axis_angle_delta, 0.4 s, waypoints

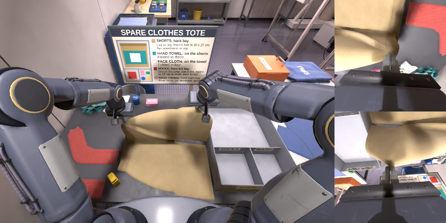R 504 -137 308, 46 0 -89, 0 100 0, 3. L 509 212 199, 17 0 -98, 0 100 0, 4. Base. Head 0 49. Camera 51 1 785, 66 0 -75, 0 -100 0

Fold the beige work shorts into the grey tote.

right position: 2.5 -0.1 0.0; rotation: 0.07 -0.93 0.35 0.1; gripper: 0.3
left position: 2.6 -0.2 0.0; rotation: -0.04 -0.95 0.30 0.1; gripper: 0.6
base: -2.3 0.1 0.0
head: 0.1 -0.1
